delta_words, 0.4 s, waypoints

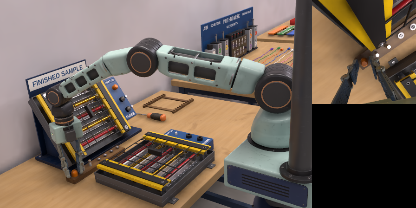R -348 670 1177, 0 100 0, 86 0 52, 34. Base. Camera 714, -3 36 93, 100 8 0

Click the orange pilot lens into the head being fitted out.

R right 0 close 34
